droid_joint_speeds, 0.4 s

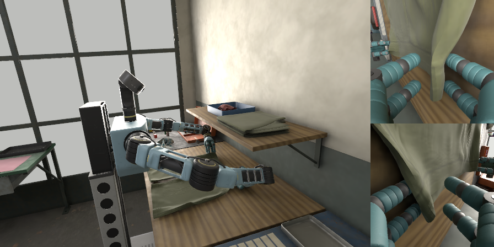R joints 74 46 -93 60 -30 73 78, 543 -174 35, -9 86 -50, -5 50 87, 27, tips 18 -22 131, 19 21 131, -19 21 131, -19 -21 131. L joints 68 39 -80 50 -40 84 78, 546 169 36, -17 -85 -50, 10 49 -87, 27, tips 18 22 131, 19 -21 131, -19 -22 131, -19 21 131. Torso joints 555. Base. Camera 71 -991 589, 25 94 -25, 96 -27 -8

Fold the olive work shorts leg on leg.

[0.00, 0.00, 0.00, 0.00, 0.00, 0.00, 0.00, 0.93, 0.000, 0.011, -0.003, 0.000, -0.017, -0.004, 0.000, -0.015, -0.004, 0.000, 0.015, -0.004, 0.00, 0.00, 0.00, -0.01, 0.00, 0.00, 0.00, 1.00, 0.000, -0.020, -0.005, 0.000, 0.027, -0.007, 0.000, 0.028, -0.007, 0.000, -0.027, -0.007, 0.000, 0.000, 0.000, 0.000]
